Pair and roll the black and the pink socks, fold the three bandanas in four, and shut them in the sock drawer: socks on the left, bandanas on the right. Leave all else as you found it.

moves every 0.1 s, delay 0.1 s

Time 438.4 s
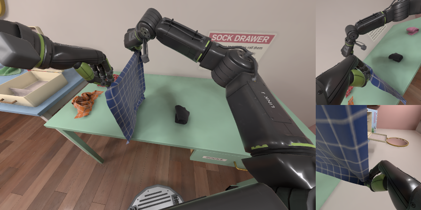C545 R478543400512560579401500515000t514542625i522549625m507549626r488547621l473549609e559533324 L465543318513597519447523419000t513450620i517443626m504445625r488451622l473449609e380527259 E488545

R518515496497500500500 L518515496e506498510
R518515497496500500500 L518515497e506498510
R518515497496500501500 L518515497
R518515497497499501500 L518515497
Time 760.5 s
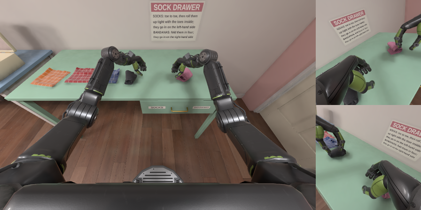C552 R531597395462592505469482593030t515525624i521569625m504569625r488570621l472571609e572588303 L478597398537593503464517408029t515475624i521431625m504431626r487430622l472429609e429582307 E500552

hold
hold
hold
hold
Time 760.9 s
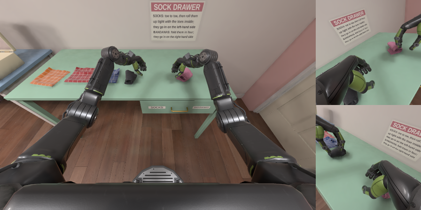C552 R531597395462592505469482593030t515525624i521569625m504569625r488570621l472571609e574588302 L479597397537593503464517408029t515475624i521431625m504431626r487430622l472429609e430582306 E500552

hold
hold
hold
R500500495502501498500
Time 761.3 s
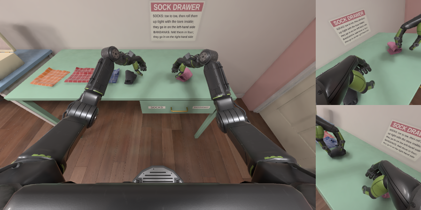C552 R531597395462592505469482593030t515525624i521569625m504569625r488570621l472571609e574588303 L479597397537593503464517408029t515475624i521431625m504431626r487430622l472429609e430582306 E500552

R501502490504503496500
R501505483506505493500
R501507478508507491500
R501508476509507490500
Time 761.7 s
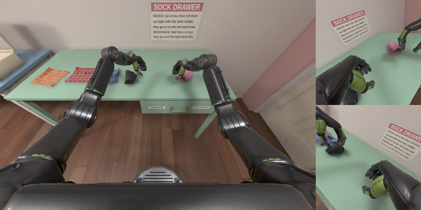C552 R532599390470594514473478594030t515525624i521569625m504569625r488570621l472571609e576592299 L479597397537593503464517408029t515475624i521431625m504431626r487430622l472429609e430582306 E500552

R500508475509507490500
R501509476509508490500
R501510476509508490500
R501509477509507490500
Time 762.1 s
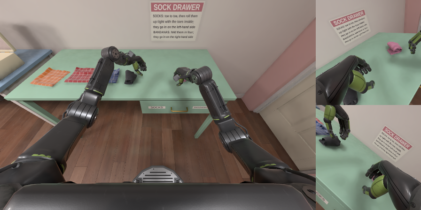C552 R533603382485595528479470593030t515525624i521569625m504569625r488570621l472571609e579602289 L479597397537593503464517408029t515475624i521431625m504431626r487430622l472429609e430582306 E500552

R501510478509507490500
R502513477509507492500
R503516476509506495500
R504520475508504499500
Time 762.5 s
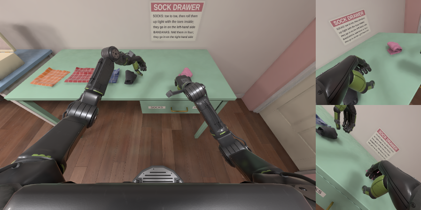C552 R534609371503590543485458589030t515525624i521569625m504569625r488570621l472571609e580610278 L479597398537593503464517408029t515475624i521431625m504431626r487430622l472429609e430582306 E500552

R506524474507503503500
R507527474508502505500
R506528475508502505500
R506529476508503505500
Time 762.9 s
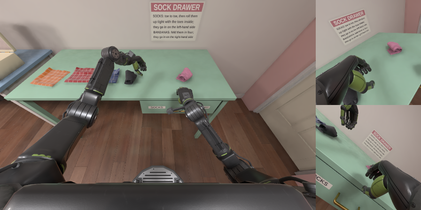C552 R536620361501584554491447584030t515525624i521569625m504569625r488570621l472571609e582618260 L479597398537593503464517408029t515475624i521431625m504431626r487430622l472429609e430582307 E500552

R506530479507503505500i500501500
R505532485506503504500e492507464
R503534491504502502500r500499500e486506473
R502536497503502501500t501505500i500498500m500499500e480506481
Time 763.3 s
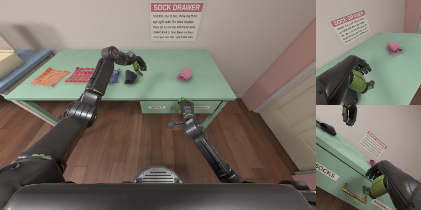C552 R538631354499579561497439579030t515525624i521569625m504569625r488570621l472571609e580623241 L479597398537593503464517408029t515475624i521431625m504431626r487430622l472429609e430582307 E500552

R500535501502502500500t500501500i500498500l500499500
R500527502t501505499m500498500
R500517501501501500500t500498500m500499500e489502498
R500508500e496500500
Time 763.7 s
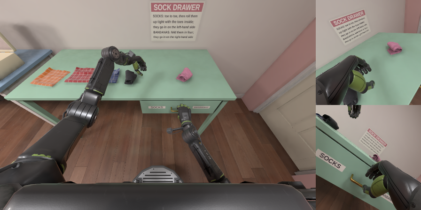C552 R539647354500577564499436577025t515528624i521568625m504568625r488569621l472571609e572625235 L479597398537593503464517408029t515475624i521431625m504431626r487430622l472429609e430582307 E500552

Re499500501
hold
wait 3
R501499499
R501498500
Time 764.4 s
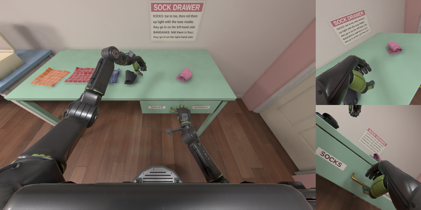C552 R539648354500577564500436577027t515526624i521568625m504568625r488569621l472570609e571625235 L479597398537593503464517408029t515475624i521431625m504431626r487430622l472429609e430582307 E500552

hold
hold
hold
R500501501e501500503
R500504503i500501500r500499500e502500505
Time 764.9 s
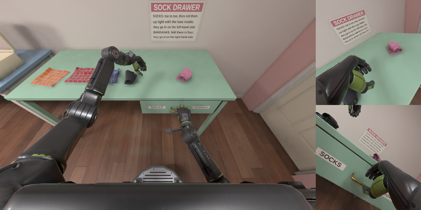C552 R539648354500577564500436577027t515525624i521568625m504568625r488569621l472570609e571625235 L479597398537593503464517408029t515475624i521431625m504431626r487430622l472429609e430582307 E500552

R500507505t500504500i500499500m500499500e499500507
R501510508t500501500l500499500e499500510
R500511509t500505499i500498500e502499512
R500511509t500501500i500498500m500498500r500498500l500497500e503499513
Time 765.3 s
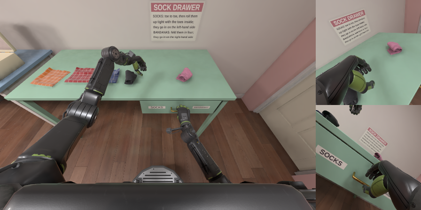C552 R539651357500577564500436577025t515528624i521567625m504567625r488568621l472570609e571625238 L479597398537593503464517408029t515475624i521431625m504431626r487430622l472429609e430582307 E500552

R500510509t501506499i500498500e499500512
R500510508t500500501i500498500m500498500r500497500l501497500e499500511
R500507506t500505499i500497499m500498499e499499509
R500504504t500497501i500501500m500501500e498500506
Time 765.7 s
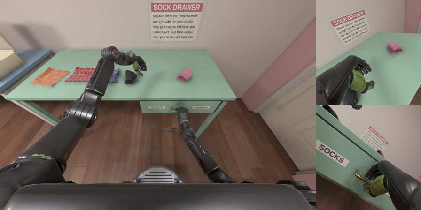C552 R539656361500577564500436577019t515531623i521565625m504565625r488566621l472567609e571625243 L479597398537593503464517408029t515475624i521431625m504431626r487430622l472429609e430582307 E500552

Rt500507498i500497499m500498499e498500503
R500500500t500497501i500501501m500500501
Rt500504499i500499500m500499500
Rt501509497i500496499m500498499
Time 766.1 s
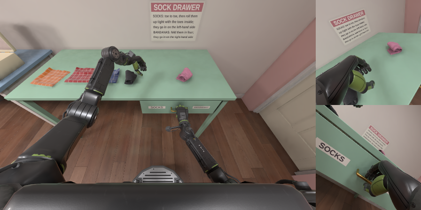C552 R539658363500577564500436577016t515533623i521563625m504564625r488564621l473566609e571625244 L479597398537593503464517408029t515475624i521431625m504431626r487430622l472429609e430582307 E500552

Rt500502501i500497500m500495500r500496500l500496500
Ri500498501m500496501
Rt499492502i500499501m500497501r500496500l500496500
Ri500497500m500495500r500496500l500496500
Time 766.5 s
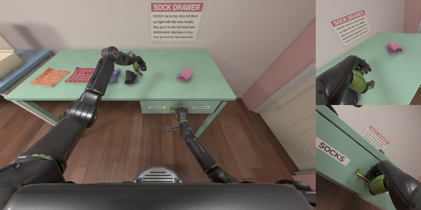C552 R539658363500577564500436577011t515535624i521561625m504560625r488561621l473563609e571625244 L479597398537593503464517408029t515475624i521431625m504431626r487430622l472429609e430582307 E500552

Ri500495500m500495500r500496500l500496500
Rm500499500r500498500l500496500
Rt500501500i500499500m500499499l500495500
Rt501513497i499495498m500496498r500498499
Rt503526491i499489495m500492496r500497499l500497500
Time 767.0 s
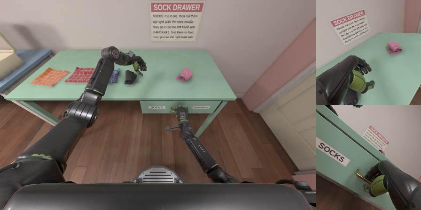C552 R539658363500577564500436577014t515530624i521558626m504558626r487559622l473557609e571625244 L479597398537593503464517408029t515475624i521431625m504431626r487430622l472429609e430582307 E500552

Rt504532485i499484492m501490495r501496498
Rt503526488i499484493r501495498
Ri499483493m501489495l500499500
hold
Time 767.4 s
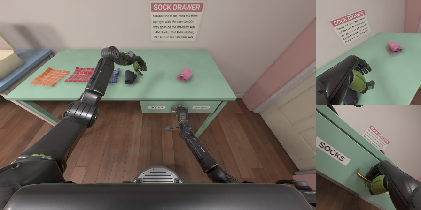C552 R539658363500577564500436577003t515539622i521557625m504557625r488559621l473555609e571625244 L479597398537593503464517408029t515475624i521431625m504431626r487430622l472429609e430582306 E500552

Rt503525488m500489495l500498500
Rt503526488i500483493m500488496
hold
hold
Rm501489494l501498499
R501498498
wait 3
R501498497t504527487r500497499l500499500
R501498496
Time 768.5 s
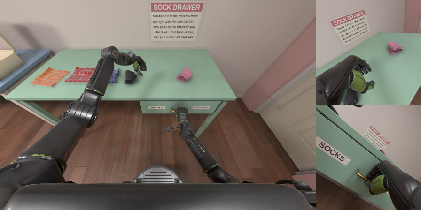C552 R539658363500577564499436577002t515539623i519555625m505555626r488558621l472553609e571625244 L479597398537593503464517408029t515475624i521431625m504431626r487430622l472429609e430582306 E500552

R501498493
R501498489
R501498485
R501498482
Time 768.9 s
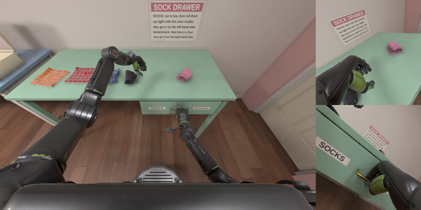C552 R539658361500577564499436577002t515539623i518556625m505555626r488558621l472553609e571625242 L479597398537593503464517408029t515475624i521431625m504431626r487430622l472429609e430582306 E500552

R501498480
R501498477501501501500
R501498474
R500498472500501501500
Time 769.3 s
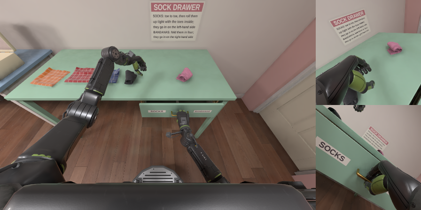C552 R539658352500576564499436576002t515539623i518556625m505555626r488558621l472553609e572625234 L479597398537593503464517408029t515475624i521431625m504431626r487430622l472429609e430582306 E500552

R501498470
R501498469
R501498469
R501498469
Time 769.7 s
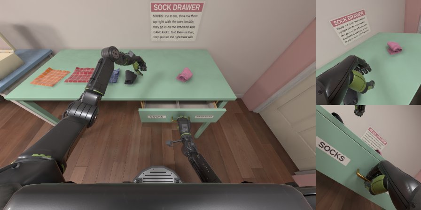C552 R539658340501577564500436577002t515539623i518556625m505555626r488558621l472553609e572624222 L479597398537593503464517408029t515475624i521431625m504431626r487430622l472429609e430582306 E500552

R501498469
R500498470
R500498471
R501498473
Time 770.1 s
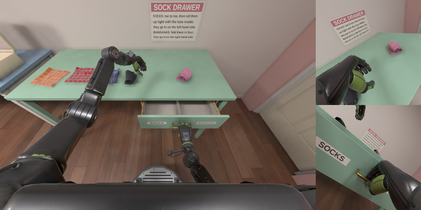C552 R539658328501577564500436577002t515539623i518556625m505555626r488558621l472553609e571621211 L479597398537593503464517408029t515475624i521431625m504431626r487430622l472429609e430582307 E500552

R501498475
R500498478
R500498481
R501498485
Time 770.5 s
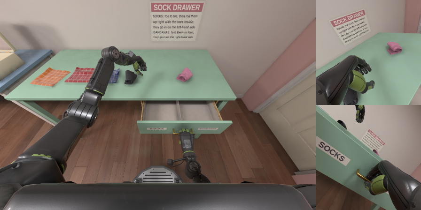C552 R539658318501577564499436577002t515539623i518555625m505555626r488558621l472553609e572617202 L479597398537593503464517408029t515475624i521431625m504431626r487430622l472429609e430582307 E500552

R501498488
R500498492
R500498495
hold
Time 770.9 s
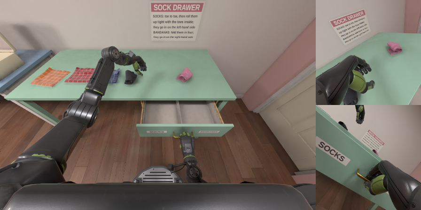C552 R539658313501577564500436577002t515539623i518555625m505555626r488558621l472553609e573615199 L479597398537593503464517408029t515475624i521431625m504431626r487430622l472429609e430582307 E500552

hold
hold
R501498497
R501498495
R500498493
